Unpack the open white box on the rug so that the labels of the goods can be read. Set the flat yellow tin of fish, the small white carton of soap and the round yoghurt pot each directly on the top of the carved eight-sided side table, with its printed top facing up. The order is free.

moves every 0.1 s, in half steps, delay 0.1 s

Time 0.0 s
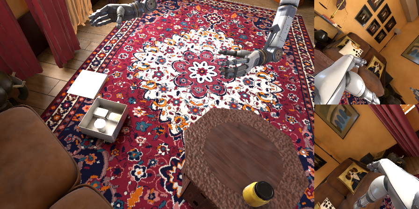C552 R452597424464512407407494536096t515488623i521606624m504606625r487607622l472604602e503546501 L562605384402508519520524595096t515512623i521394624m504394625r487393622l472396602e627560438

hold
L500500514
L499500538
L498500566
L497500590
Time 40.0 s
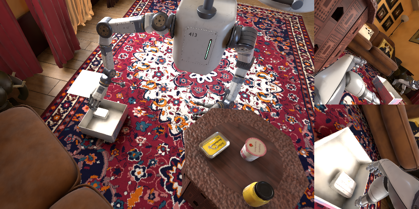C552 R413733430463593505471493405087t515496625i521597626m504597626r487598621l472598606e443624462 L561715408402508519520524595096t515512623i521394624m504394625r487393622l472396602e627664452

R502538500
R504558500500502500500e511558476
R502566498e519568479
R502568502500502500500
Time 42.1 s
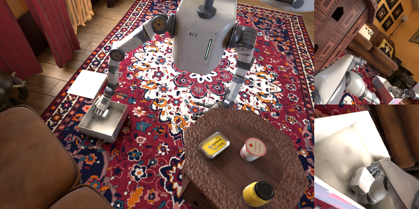C552 R414759430463593504470493405060t515507625i521582626m504582626r488585622l472579609e454651453 L561715408402508519520524595096t515512623i521394624m504394625r487393622l472396602e627664452

Rt501519498i500493499m500494499r500498500
Rt501521498i500490500m500493499r500497500
R502492500t501521497i500488499m501491498r500497500l500498500
R504478498i500487499m501490498
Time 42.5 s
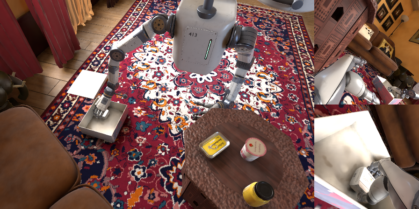C552 R414759430463593505470493405057t516510624i521582625m504582626r487583622l472579609e454651453 L561715408402508519520524595096t515512623i521394624m504394625r487393622l472396602e627664452

R504458496r500497500
R508440494t500521498
R510426494
R508422494
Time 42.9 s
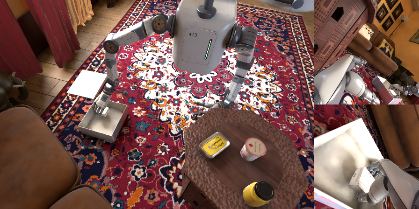C552 R415748429463593505470493405056t516509624i521581625m504581625r487582622l472577609e448642456 L561715408402508519520524595096t515512623i521394624m504394625r487393622l472396602e627664452

R504426494
R502438494
R502456496
R502480498
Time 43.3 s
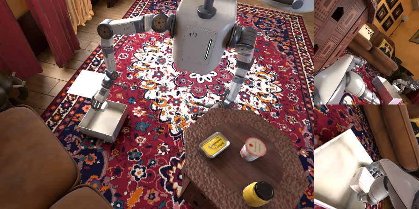C552 R416733428463593505469493405056t516509624i521581625m504581625r487582622l472577609e443626463 L561715408402508519520524595096t515512623i521394624m504394625r487393622l472396602e627664452

hold
hold
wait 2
R506482486500496500500
R517462469500492500500
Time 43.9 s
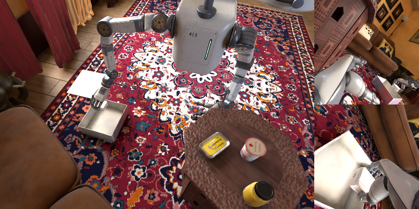C552 R416732428463593505469493405056t516509624i521581625m504581625r487582622l472577609e443624464 L561715408402508519520524595096t515512623i521394624m504394625r487393622l472396602e627664452

R528450449500488500500
R540448433500484500500
R547448422498482502500
R551448418498480502500
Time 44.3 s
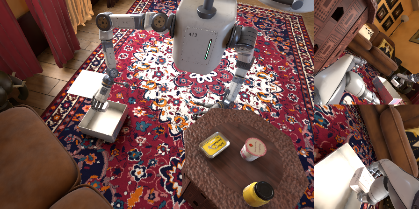C552 R422723418463593502477493403056t516509624i521581625m504581625r487582622l472577609e443618467 L561715408402508519520524595096t515512623i521394624m504394625r487393622l472396602e627664452

R553448418498478502500
R555446418500476500500
R555448420500474500500
R557446420498474500500
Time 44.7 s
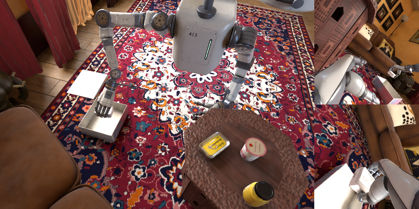C552 R434712400462593496493492401056t516509624i521581625m504581625r487582622l472577609e443616467 L561715408402508519520524595096t515512623i521394624m504394625r487393622l472396602e627664452

R557446422498474502500
R557446424498474502500t499522497i499489499m500492499r501497499
R560444428500474500500
R562444430500472500500
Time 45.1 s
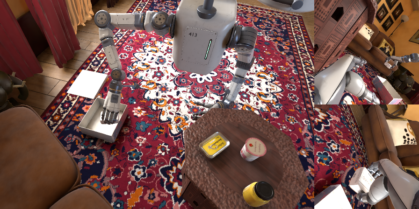C552 R447700382463592488512491401056t516509624i521581625m504581625r487581622l472577609e442617463 L561715408402508519520524595096t515512623i521394624m504394625r487393622l472396602e627664452

R566442432498472502500
R564440436498472502500
R566438440498472500500
R568438444498472500500e500494444
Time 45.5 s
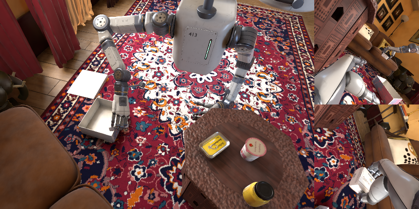C552 R461688367466592480532491406056t515509624i521581625m504581626r488581621l472577609e441619455 L561715408402508519520524595096t515512623i521394624m504394625r487393622l472396602e627664452

R570438450498472500500
R574434453498472500500
R577434459500472500500
R579432463498472502500
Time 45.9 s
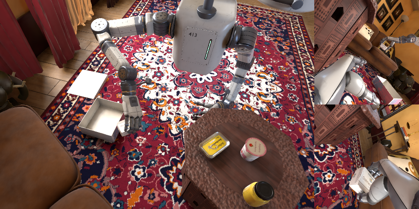C552 R477674355472592472551490415056t515509624i521581625m504581626r488581621l472577609e441618443 L561715408402508519520524595096t515512623i521394624m504394625r487393622l472396602e627665452

R581434471498472500500
R583436477500472500500
R587436483500474500500
R592438491500474500500e522470439
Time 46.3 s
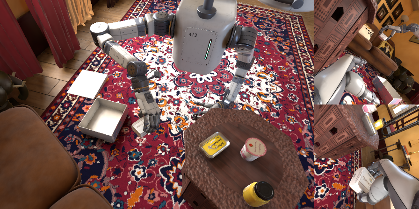C552 R495660348478592467568490428056t515509624i521581625m504581626r488581621l472577609e444614430 L561715408402508519520524595096t515512623i521394624m504394625r487393622l472396602e627664452

R594444499500472500500e526468443
R596446501498472500500e530472443
R596454505500474498500e536474443
R600458509500476498500
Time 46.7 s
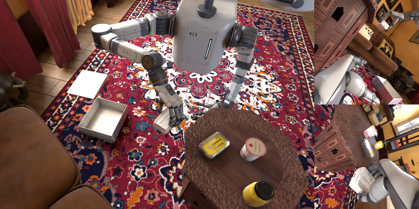C552 R516647346485591462582490443056t515509624i521581625m504581626r488581621l472577609e449608417 L561715408402508519520524595096t515512623i521394624m504394625r487393622l472396602e627664452

R604464508498476500500
R604474508498476500500
R608482506500476498500
R606490504502478498500
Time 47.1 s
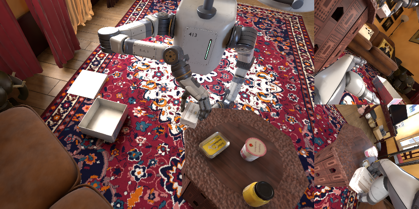C552 R539639348492591460591490459056t515509624i521581625m504581626r488581621l472577609e460603404 L561715408402508519520524595096t515512623i521394624m504394625r487393622l472396602e627665452

R606500502502478500500
R600508499502480502500e576496451
R564508498502488500500e549496472
R520502499
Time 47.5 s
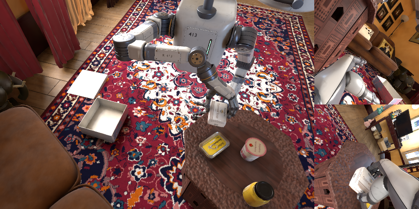C552 R562639348498592461596492474056t515509624i521581625m504581626r488581621l472577609e476602392 L561715408402508519520524595096t515512623i521394624m504394625r487393622l472396602e627664452

R500500500
hold
R498500500500500500500
hold
